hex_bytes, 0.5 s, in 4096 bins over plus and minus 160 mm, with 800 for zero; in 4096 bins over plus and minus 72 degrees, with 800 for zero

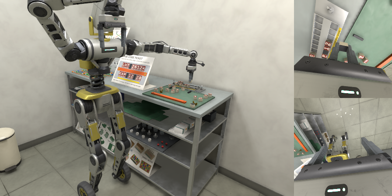R -152 59 879, 0 100 0, -66 0 -75, 110. L 377 373 1533, 0 100 0, -48 0 -88, 25. Base. Camera 1326, 1 34 94, 100 -2 0

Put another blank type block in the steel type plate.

8008008008008008000007885C69927FA80B8F6DD8800800800
